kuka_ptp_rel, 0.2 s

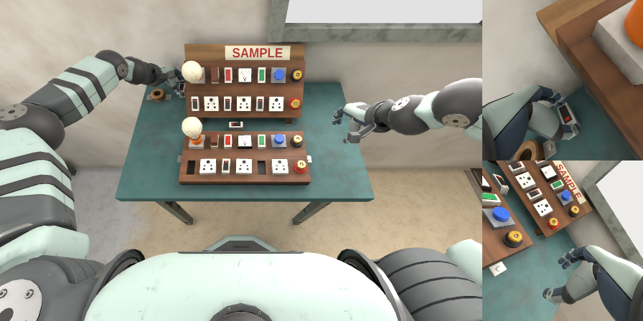R joints 142 68 40 130 53 14 -45, 448 -277 102, 0 0 -100, 98 17 0, 49, tips 12 8 104, 20 70 105, 5 70 105, -8 34 55. L joints 88 37 81 60 36 -4 -55, 684 211 26, 1 -39 -92, -100 -1 -1, 38, tips 13 -14 104, 20 -65 105, 6 -65 105, -9 -36 47. Torso joints 659. Base. Head 0 63. Camera 118 -1 571, 45 0 -89, 0 -100 0

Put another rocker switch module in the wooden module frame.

R: PTP_REL {A1 0.08, A2 0.04, A3 0.01, A4 0.12, A5 0.08, A6 0.03, A7 0.07}
R: GRIP(49.4)
L: PTP_REL {A1 1.69, A2 3.88, A3 0.10, A4 5.26, A5 1.31, A6 0.23, A7 0.06}
L: GRIP(23.8)
